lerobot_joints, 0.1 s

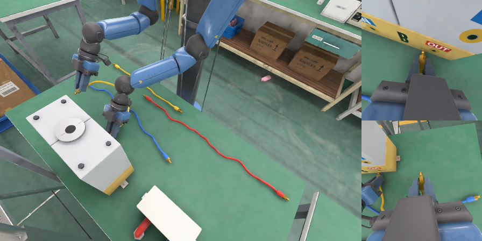R joints 7 -13 116 1 -63 -1, 494 -266 123, 64 -7 -77, -11 -99 0, 15. L joints -38 18 61 -29 -49 49, 579 -74 18, 64 -3 -77, -5 -100 0, 15. Torso joints 805. Base. Camera 767 294 663, -52 -18 -84, -45 89 8
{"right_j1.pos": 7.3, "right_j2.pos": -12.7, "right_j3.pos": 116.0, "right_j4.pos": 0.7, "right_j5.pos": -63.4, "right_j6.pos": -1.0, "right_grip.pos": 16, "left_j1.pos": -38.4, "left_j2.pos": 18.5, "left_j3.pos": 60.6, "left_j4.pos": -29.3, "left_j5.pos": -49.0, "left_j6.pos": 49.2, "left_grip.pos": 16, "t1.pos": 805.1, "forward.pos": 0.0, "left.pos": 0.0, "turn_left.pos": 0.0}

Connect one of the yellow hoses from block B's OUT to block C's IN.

{"right_j1.pos": 7.3, "right_j2.pos": -12.7, "right_j3.pos": 116.0, "right_j4.pos": 0.7, "right_j5.pos": -63.4, "right_j6.pos": -1.0, "right_grip.pos": 0, "left_j1.pos": -38.6, "left_j2.pos": 17.7, "left_j3.pos": 62.5, "left_j4.pos": -28.9, "left_j5.pos": -50.0, "left_j6.pos": 48.7, "left_grip.pos": 0, "t1.pos": 805.0, "forward.pos": -0.1, "left.pos": 0.0, "turn_left.pos": 0.0}
